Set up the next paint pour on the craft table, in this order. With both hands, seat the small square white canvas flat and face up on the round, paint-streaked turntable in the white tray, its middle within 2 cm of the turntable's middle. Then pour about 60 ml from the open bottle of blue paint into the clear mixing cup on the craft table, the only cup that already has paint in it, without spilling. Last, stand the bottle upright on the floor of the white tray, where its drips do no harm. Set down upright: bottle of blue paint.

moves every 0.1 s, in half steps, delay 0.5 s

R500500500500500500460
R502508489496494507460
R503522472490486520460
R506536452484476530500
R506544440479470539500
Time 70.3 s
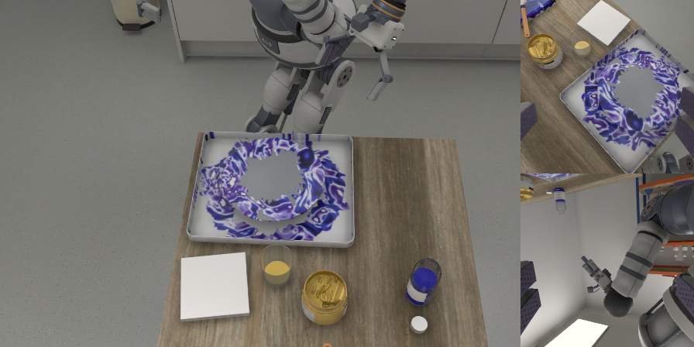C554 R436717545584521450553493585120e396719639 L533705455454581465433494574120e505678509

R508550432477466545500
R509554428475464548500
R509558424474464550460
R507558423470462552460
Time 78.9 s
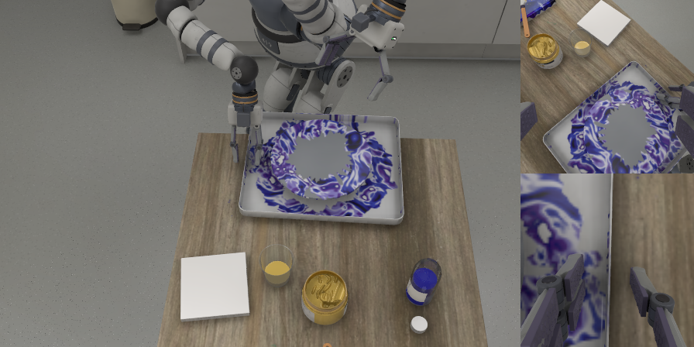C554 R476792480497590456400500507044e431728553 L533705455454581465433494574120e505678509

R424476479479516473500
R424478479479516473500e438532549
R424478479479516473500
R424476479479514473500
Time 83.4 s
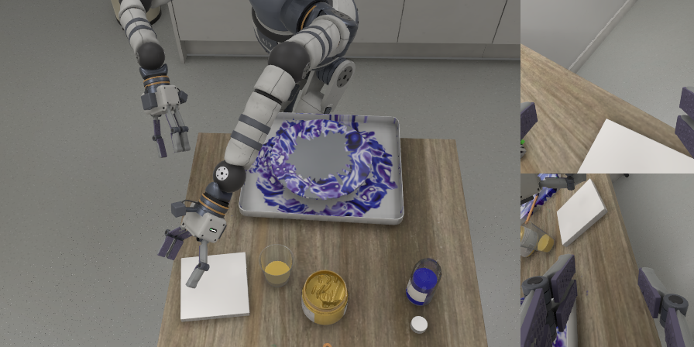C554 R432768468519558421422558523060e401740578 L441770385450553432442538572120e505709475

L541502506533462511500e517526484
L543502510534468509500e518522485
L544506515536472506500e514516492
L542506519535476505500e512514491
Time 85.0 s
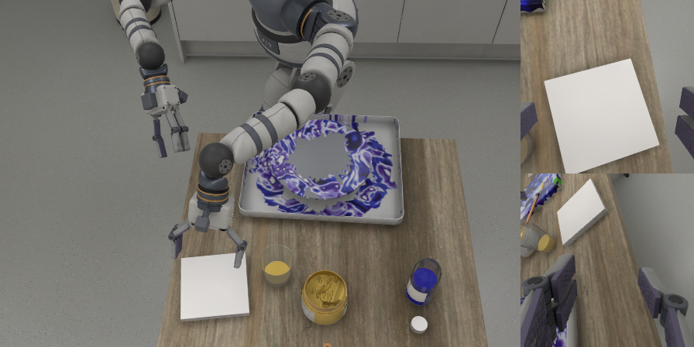C554 R432768468519558421422558523060e401740578 L459768391484587453402492520120e516723465

L499542495500500500460
L500566493500500500460
L499574495
L499572495
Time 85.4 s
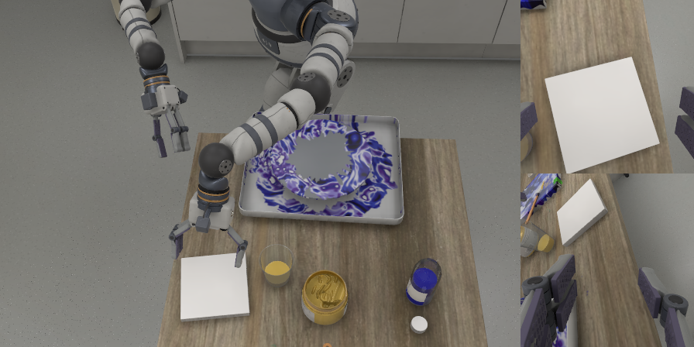C554 R432768468519558421422558523060e401740578 L459768391484587453402492519120e516723466

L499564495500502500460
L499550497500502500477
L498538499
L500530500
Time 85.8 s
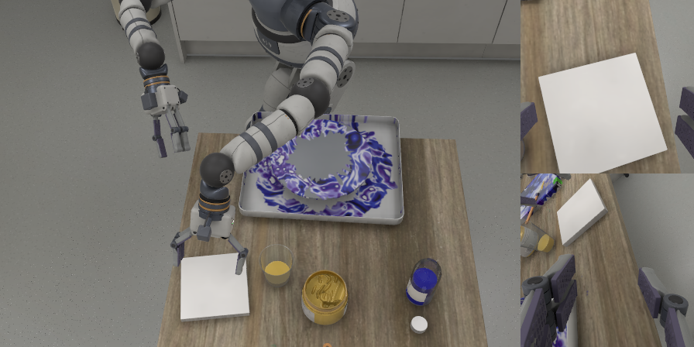C554 R432768468519558421422558523060e401740578 L459776390484587453402492519119e516726465

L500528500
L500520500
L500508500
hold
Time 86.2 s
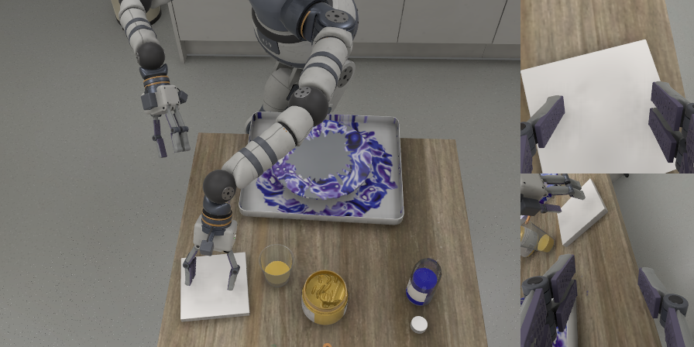C554 R432768468519558421422558523060e401740578 L459788389484587454402493520080e515732464

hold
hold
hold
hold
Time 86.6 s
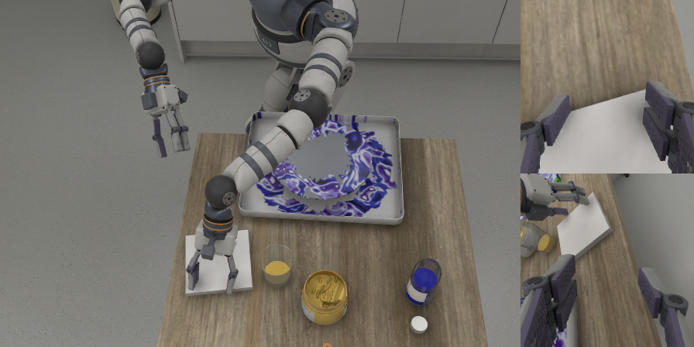C554 R432767468519558421422558523060e401740578 L459792389483587453402492520070e515734464

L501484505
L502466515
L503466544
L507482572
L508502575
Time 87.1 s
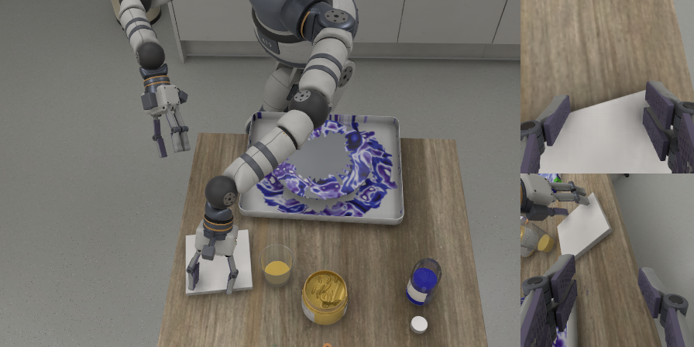C554 R432768468519558421422558523060e401740578 L459792389483587454402492520070e515734464

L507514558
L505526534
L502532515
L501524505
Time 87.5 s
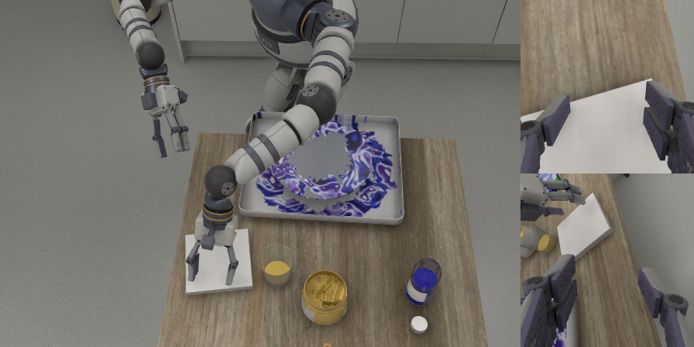C554 R432768468519558421422558523060e401740578 L459787397484587453402492520070e523729463

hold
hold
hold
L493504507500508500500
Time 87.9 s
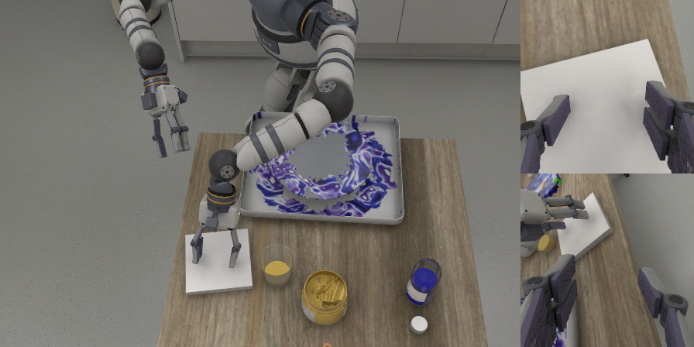C554 R432768468519558421422558523060e401740578 L460790404484587453402492520070e528727463

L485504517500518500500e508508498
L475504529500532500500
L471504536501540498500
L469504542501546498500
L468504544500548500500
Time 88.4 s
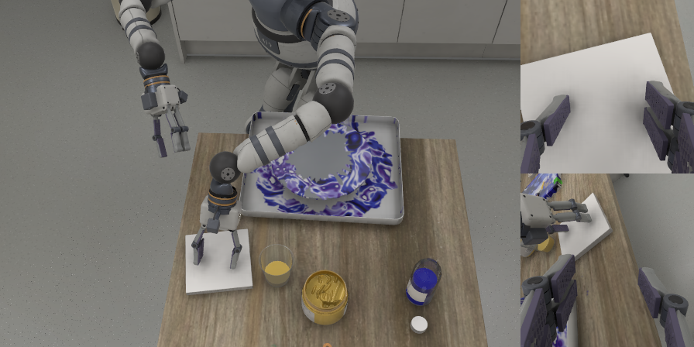C554 R432768468519558421422558523060e401740578 L460792405483587453402492520070e528728462

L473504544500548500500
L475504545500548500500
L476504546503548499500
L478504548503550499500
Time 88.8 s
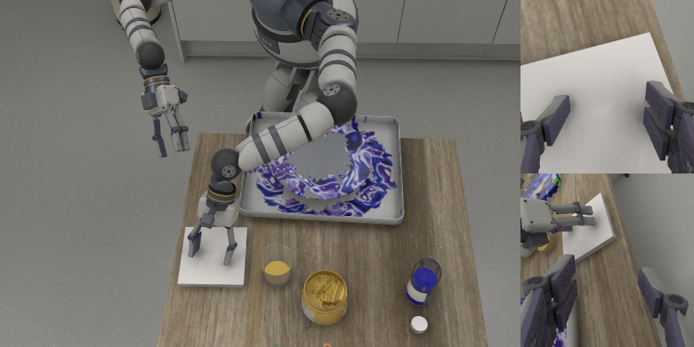C554 R432768468519558421422558523060e401740578 L456792410474587457409492540070e531729462

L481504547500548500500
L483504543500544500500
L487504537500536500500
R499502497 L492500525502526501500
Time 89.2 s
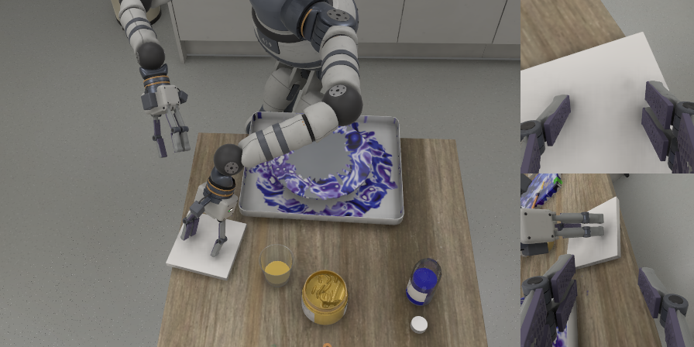C554 R432768468519558421422558523060e401740578 L451792418464587465423493563070e533729462

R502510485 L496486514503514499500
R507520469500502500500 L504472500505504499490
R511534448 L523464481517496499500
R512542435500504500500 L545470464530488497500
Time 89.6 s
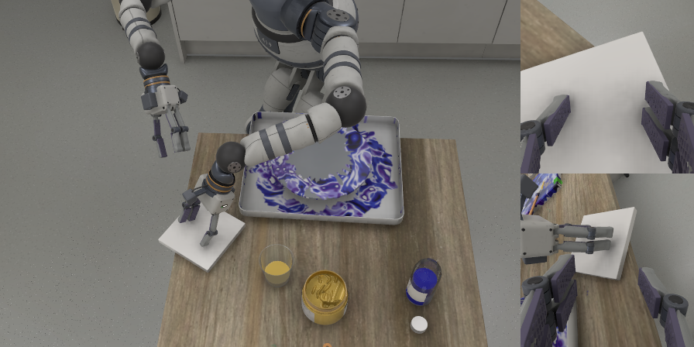C554 R432768468519558421422558523060e401740578 L447792427455587480448493585070e535731462

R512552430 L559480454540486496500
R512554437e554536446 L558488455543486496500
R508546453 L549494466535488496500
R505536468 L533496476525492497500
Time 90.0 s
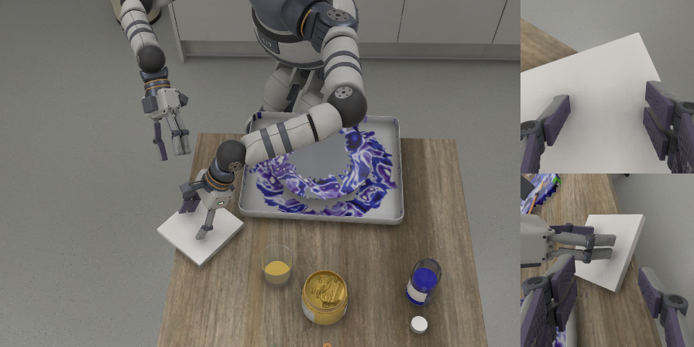C554 R433770464519558421422558523060e405741573 L447789429453587485455491589070e536730462

R503520483 L519498488513494498500
L506500494
R498502499
hold
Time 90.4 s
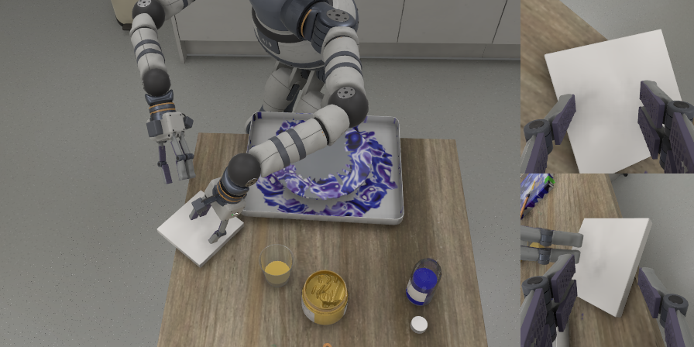C554 R436780452519558421422558525060e415747563 L457785421455589504448470580060e535732462

L500502500
hold
L500502500
R498510492500494500500 L500510500500494500500
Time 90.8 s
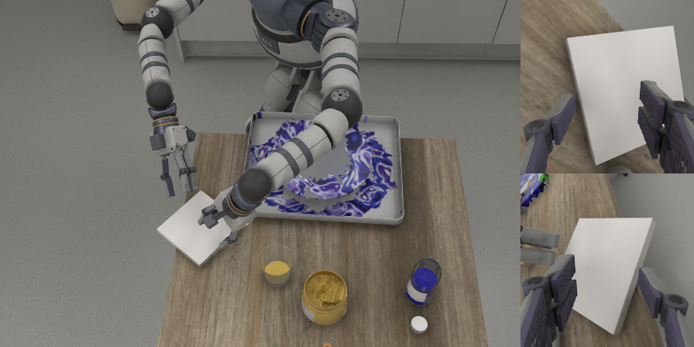C554 R436783449518558421422558525060e417748561 L461785419456589510445464575060e533732462

R499520483500488500500 L497522501500488500500
R504534479500486500500 L499534506500486500500
R506536483500488500500 L499538513500488500500
R510530487 L500530516
R512520491 L497518517
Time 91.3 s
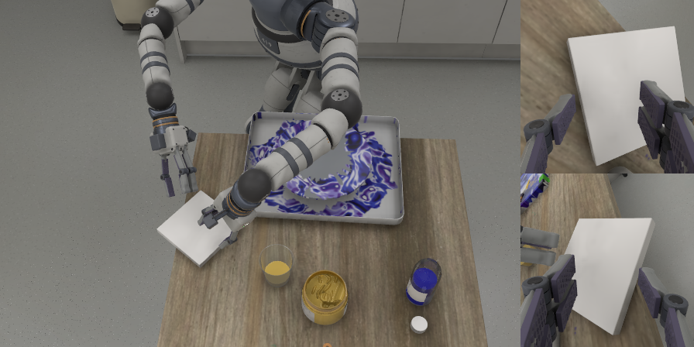C554 R436783449518558420422558525060e417748561 L461785419456589510445464575060e533732462

R513510489 L492508514
R513504489 L488502512
R510498492
R508496495 L493496507502500501500
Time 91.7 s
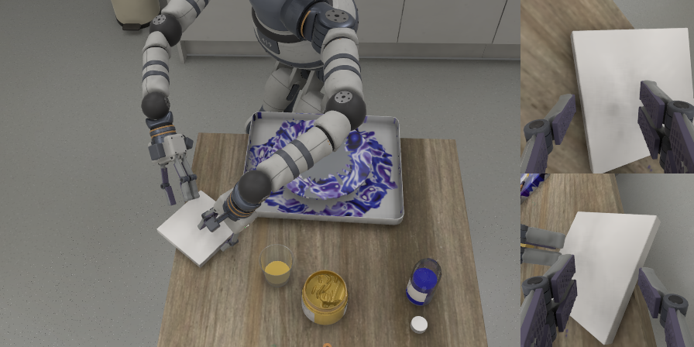C554 R437789445525558423421558518060e425753557 L460791421455589506438464570060e537734462

R505484496498498499500 L494486506
R504472498 L495472504
R505456499 L498458503
R505454499 L498454503
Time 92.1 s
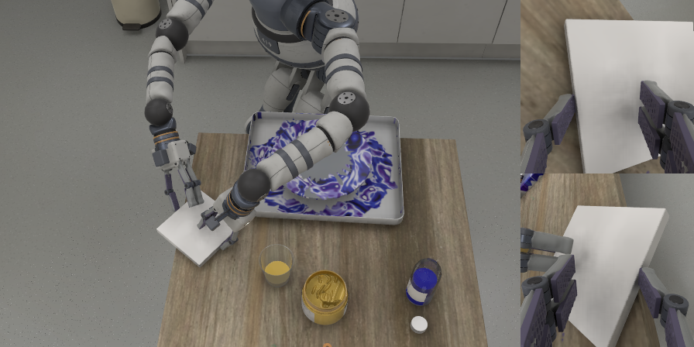C554 R439791444525558423420558518061e427753555 L459793423455589505438465570061e537734462

R505464499 L498464503
R503484499
hold
hold
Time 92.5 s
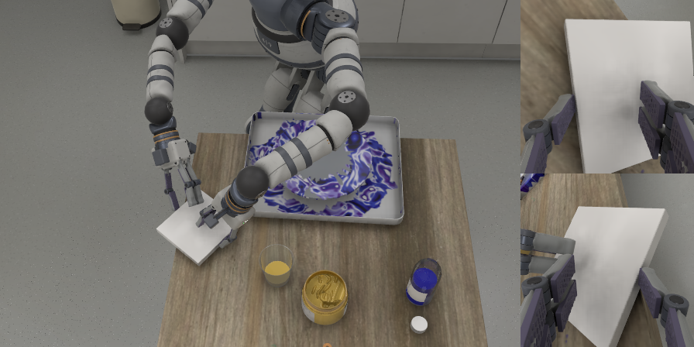C554 R439789443525558423420557518061e427752555 L459791423455589505437465569061e537733462

hold
R510478504 L506480506
R520458510498498499500e481486507 L518458513500498500500
R540440522498494499500e471476513 L541440525500496500500
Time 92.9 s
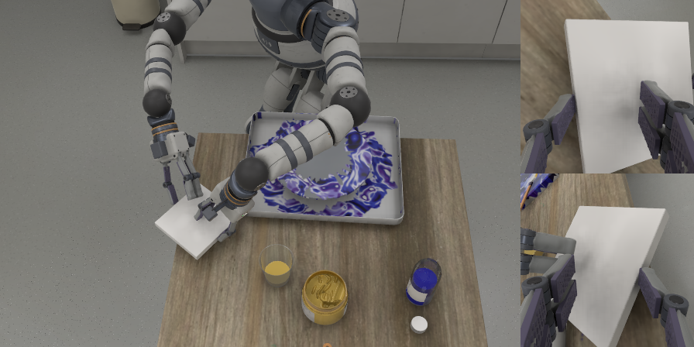C554 R439783443525558423420557518060e426748555 L459784423455589505437464569061e537731462

R560440532500492500500e469472521 L561440538502494501500
R580456542500490500500 L584456551502492501500
R592476549500488500500 L597476559502490501500
R600492554499486497500e477488519 L604492564503490499500
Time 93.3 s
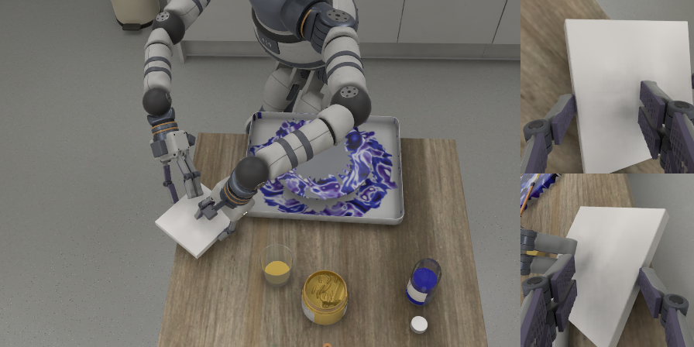C554 R441779444525558423420558517060e424746556 L460781424455589505437464569061e540729462

R602496555499486497500e486492512 L604498564503490499500
R600498554499486497500e491494506 L602500563503490499500
R602500555500486500500e496492502 L604500564503490499500
R602502555501486498500e506496494 L604500564504490500500
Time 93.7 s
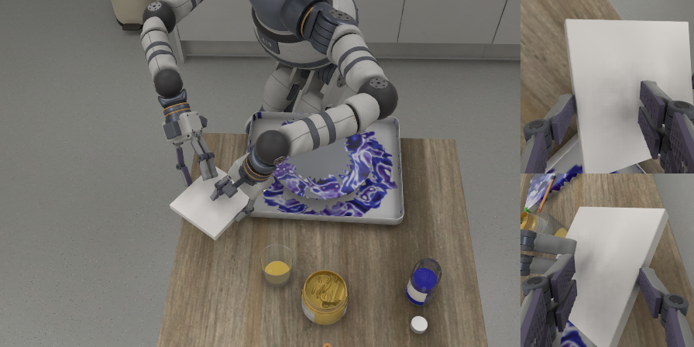C554 R454771451529558424419557513060e418741560 L474772433455589502433465566061e558729466

R603500554501486498500e509498494 L604498564503490499500
R603498554501486498500e517498487 L606500565503490499500
R603500554500486500500e518502485 L606502565503490499500
R603498554498486499500 L604502564504490500500e554546589
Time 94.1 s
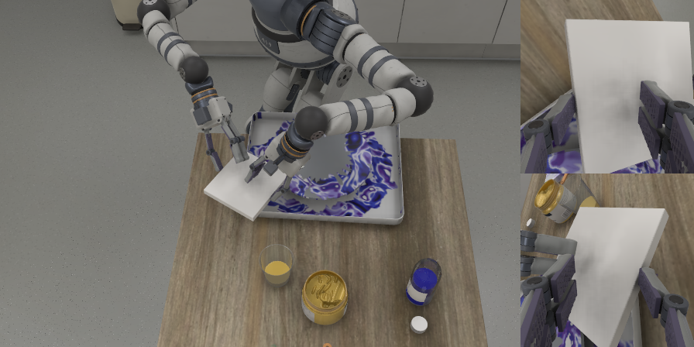C554 R470770460534558426419558507060e416739561 L492772443455589498429465561061e574736473

R600502554499486497500 L601502561504490498500e552536595
R592500549499488497500 L592502556504492498500e544522593
R578504541501490498500 L577504550503494499500e536514587
R558512531501492498500 L557514537503496499500e525508571
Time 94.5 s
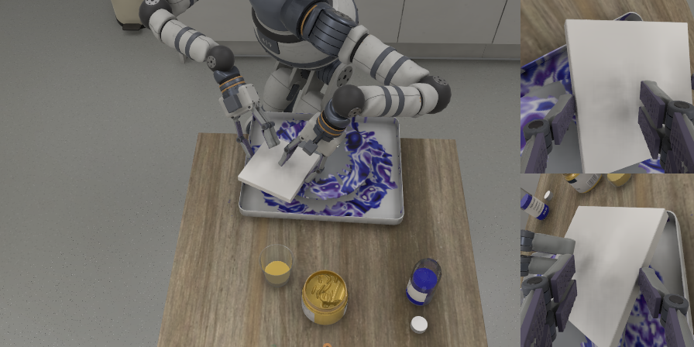C554 R491770472540558430418557501060e419738559 L514772457454589494424465555061e592753491

R537520520 L535522524503498499500
R520530510499496497500 L516530512
R510532504 L507532504
R504522500 L502522501
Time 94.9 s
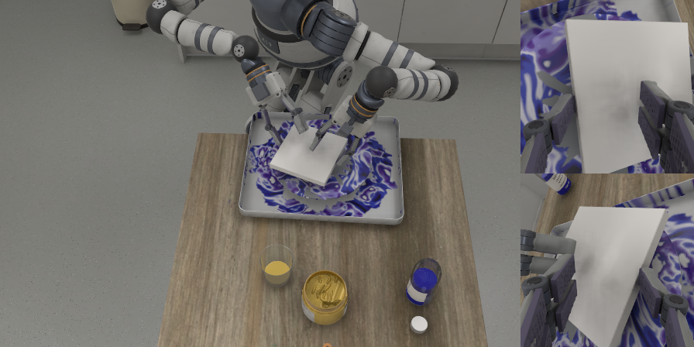C554 R506770480545558432418557495060e423739557 L530772467455589492421464550061e599758505

hold
hold
hold
R500500500 L500502500
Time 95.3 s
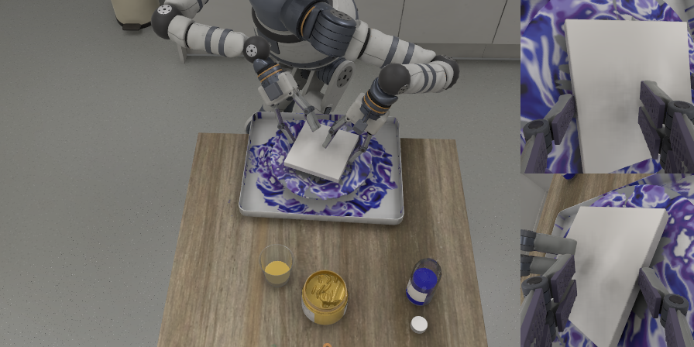C554 R513775484547558434419558493060e426742555 L537776471455589492420464548061e602760517

R499502502 L503502499
R492502505 L509502496
R487500506 L513498494
R481492505 L516482489
R480482502 L518460485500498500540
R482470503 L522434479498496499540e502468473
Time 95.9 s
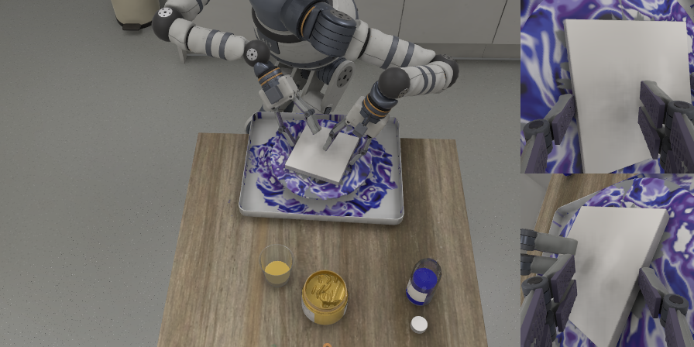C554 R513777484548558434419558493060e426744555 L537778471455589492420464548061e602761518

R483460508501500503484 L526424469492494498540e508444479
R480450514502500504500 L532446440482486496540e510452492
R473450514505500508500 L540480412471478494540
R458472503510502518500 L547506393464472494525
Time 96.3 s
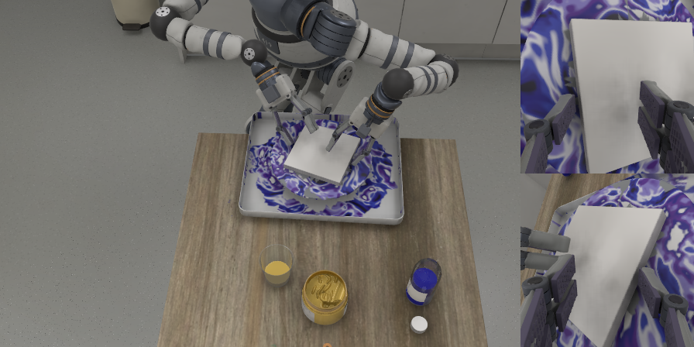C554 R511777485548558434419558492060e424744556 L539778470455589492420464548060e602761518

R446498493516504528500 L550514388459468494500
R440518487517506534500 L550518388459468494500
R438526486519506535500 L549518389460468492500
R438530486519506538500e525472490 L549518389460468492500
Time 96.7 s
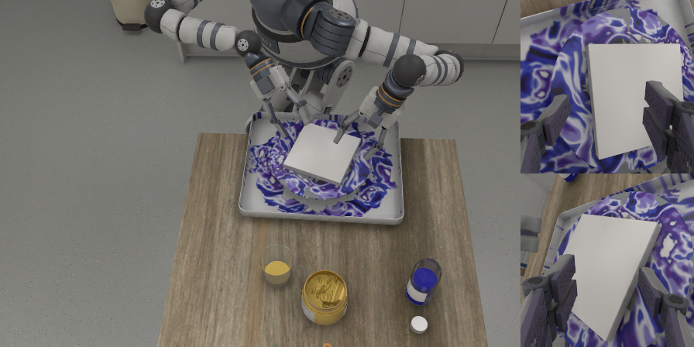C554 R506768487547559434418557493060e420735558 L545765461457589483417469545092e603753515

R441530485520504536500 L551518390458468493500
R441530485520504536500 L551516390458468493500
R446528486517506534500 L548516394458470493500
R449522488515506530500 L546514397460470492500
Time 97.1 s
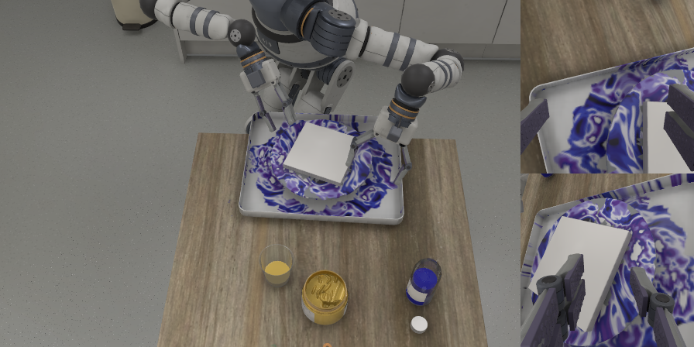C554 R496768486533572439409542500044e422726559 L554768440467583455408482534105e603755516

R457520490512504526500 L544514405464472494500
R469514493509502520500 L535510423471478494500
R477510495508502514500 L524508445477484495500
R488506497505502508500 L513504471486490496500
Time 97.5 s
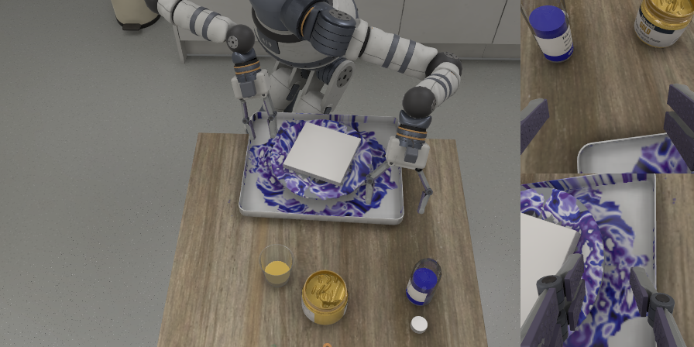C554 R486773483516584448403522506044e426723557 L563771422481572433402492520105e602757515

R494502499
L501500498
hold
hold
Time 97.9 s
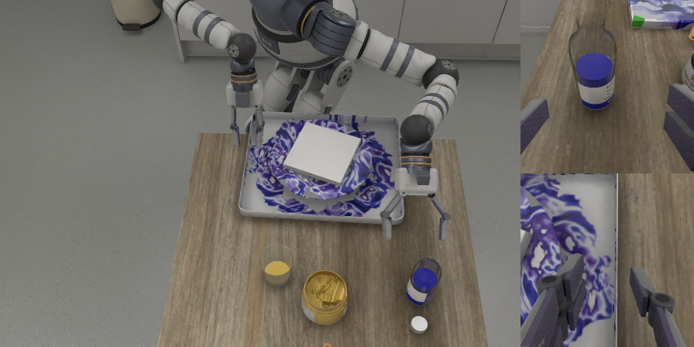C554 R477777481498589455400503509044e432720555 L572774402498554416400499502105e600761510

hold
R500522500e498514496
R500544500e496528495
R502558501e499536490
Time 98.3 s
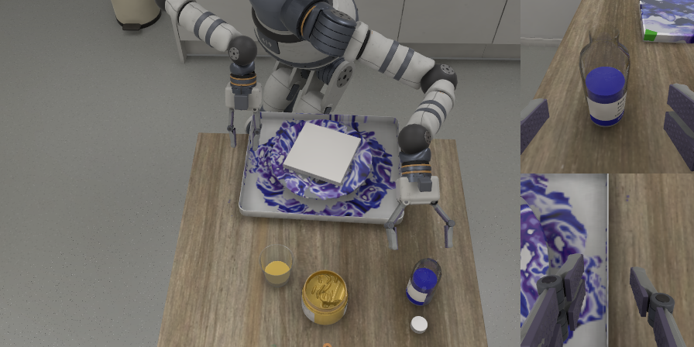C554 R476778480496590457401500510044e432720554 L573774400501550414400500499105e599761509

R503554499
R502552501
R500544500
R500526500
hold
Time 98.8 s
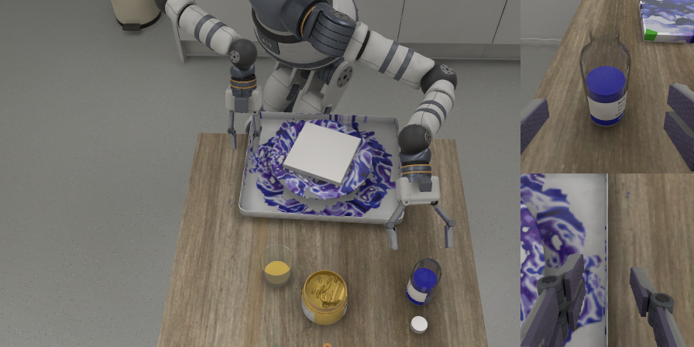C554 R476783480496590456401500510044e432724554 L573774400501550414400500499105e599761509

hold
R500498500500500500460
R500500500500500500460
R500500500500500500460
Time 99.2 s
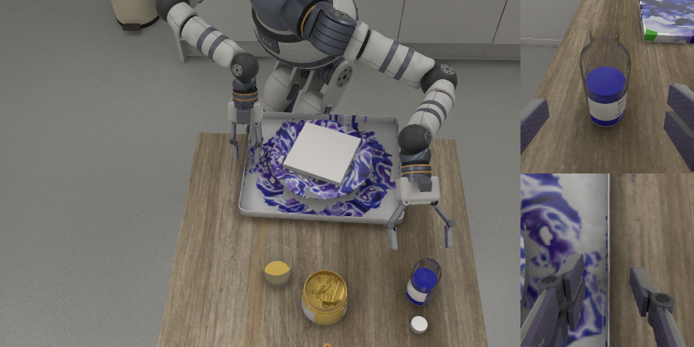C554 R476792480496590457401500510044e432728553 L573774400501550414400500499105e599761509

hold
hold
R500500500500500500469
hold
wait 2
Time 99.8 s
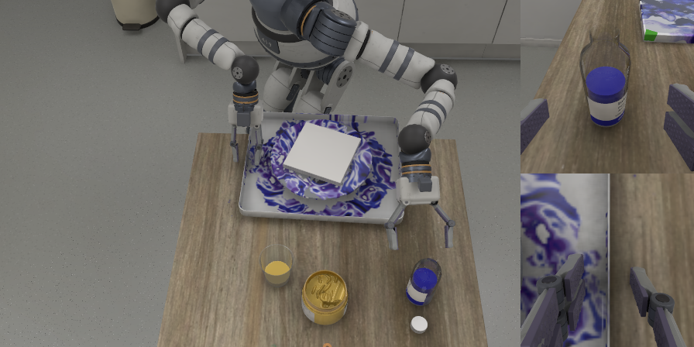C554 R476793480496590456401500510040e432728553 L573774400501550414400500499105e599761509

hold
hold
hold
R484500492
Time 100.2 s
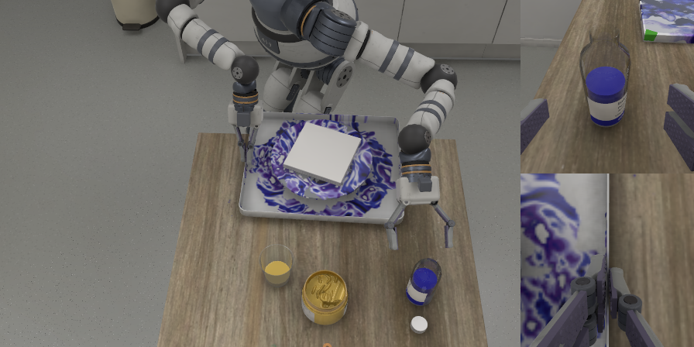C554 R476793480496590456401500510003e432728553 L573774400501550414400500499105e599761509

R467500485
R451500477
R445500476
R441500473e481514507
R439500472
R441500473
R441498473
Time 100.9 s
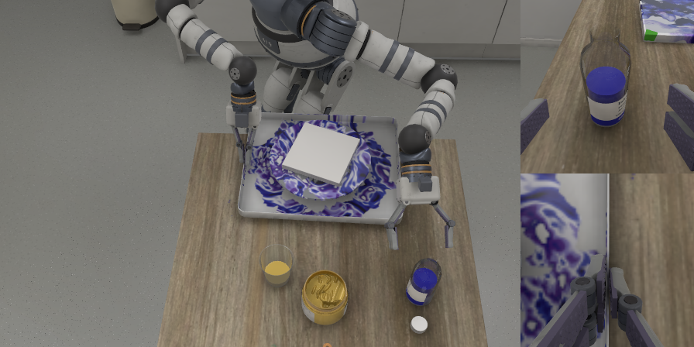C554 R473793479496590457400500509003e431729553 L573774400501550414400500499105e599761509

R441498473
R442498472
R442498472
R443498475
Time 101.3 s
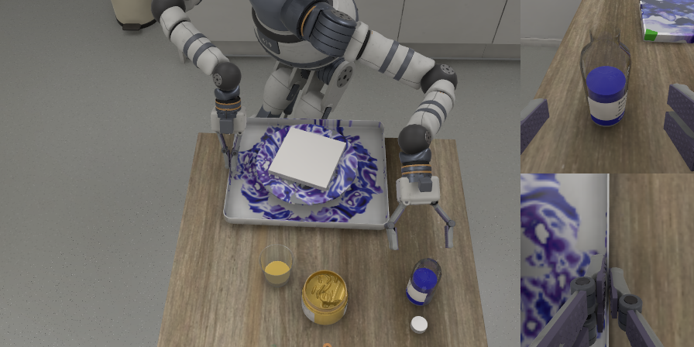C554 R463793474497590457400500508003e428731554 L573774400501550414400500499105e599761509

R447498475e501516498
R456500480497504501538
R471500487
hold
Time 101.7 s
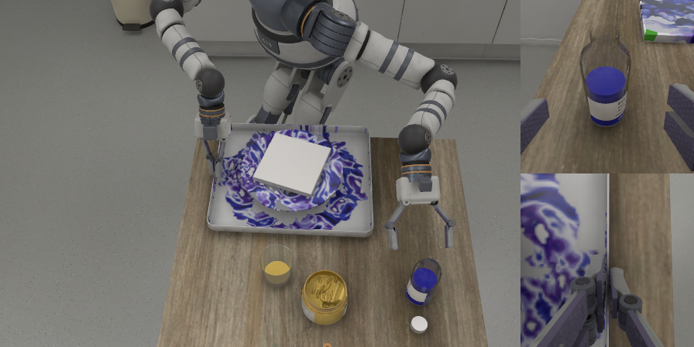C554 R455793470497590457400500508003e427732555 L573774400501550414400500499105e599761509

hold
hold
R501500498500502500500
R500496500
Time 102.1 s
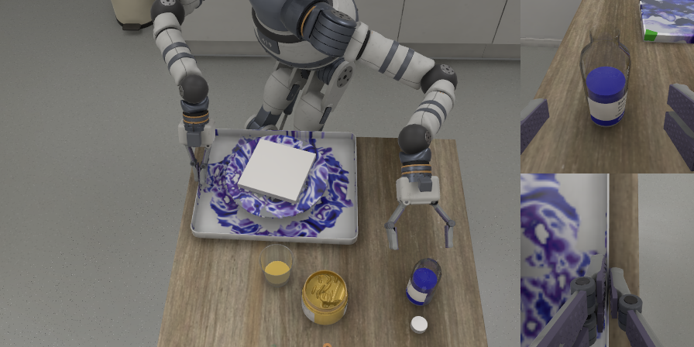C554 R445793465497590457400500508003e427735554 L573774400501550414400500499105e599761509

R500476500
R502452501500498500540
R504426500498492499540
R508414502496482500540
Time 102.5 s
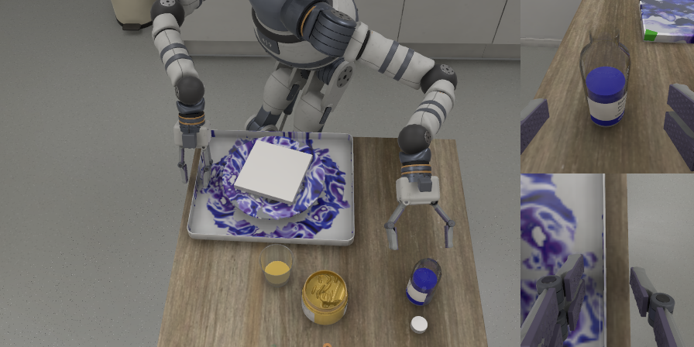C554 R444793464496590456400500510044e427735554 L573774400501550414400500499105e599761509

R511422505492472498540e479474515
R516440505491466499540
R516456505492462498527
R516460505489462498500
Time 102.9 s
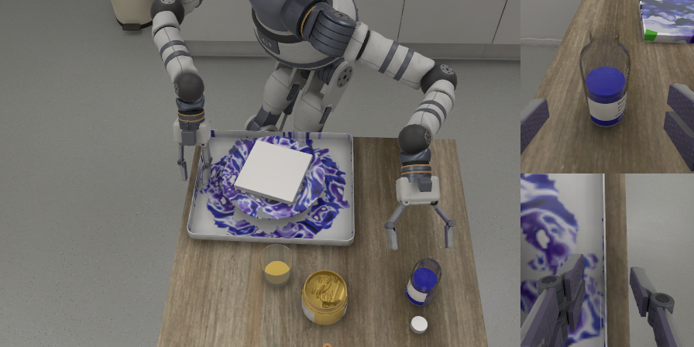C554 R444787464496590456400500509044e427731555 L573774400501550414400500499105e599761509

R517462506490462496500
R516462505490462496500
R516464505492462498500
R516466505492466498500
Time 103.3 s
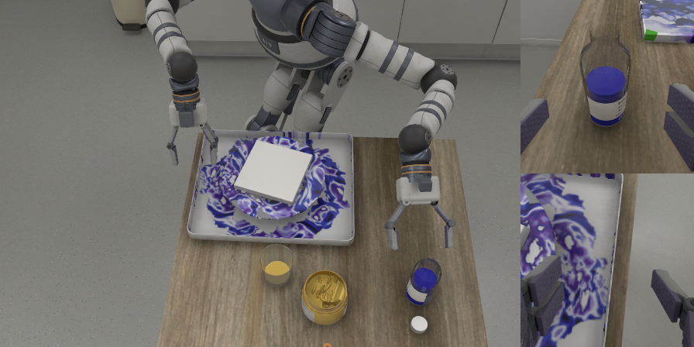C554 R446774465504588453400501494086e424727557 L573774400501550414400500499105e599762509

R513474506492472498500
R510480504494480499500
hold
hold
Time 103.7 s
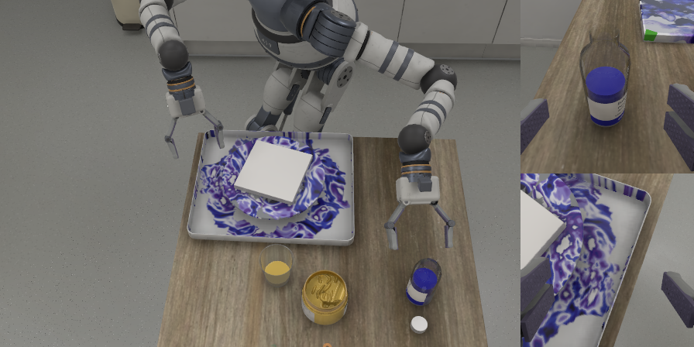C554 R450765466519584450406501465100e420726560 L573774400501550414400500499105e599762509

hold
R500500500500500500500 L499510486
L498520468
L500532451
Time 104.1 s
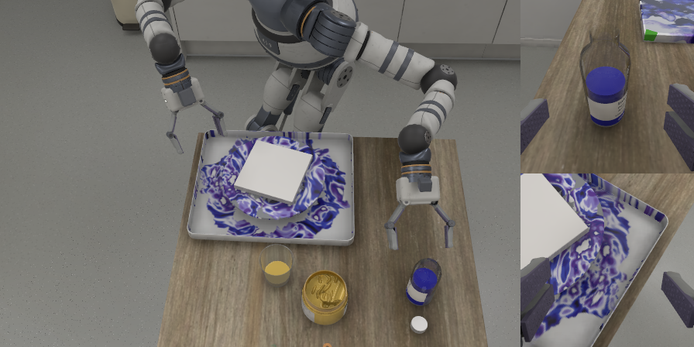C554 R452760467529582450414500450100e419726561 L573774400501550414400500499105e599762509

L500536442
L500534442
L501528449
L501524461
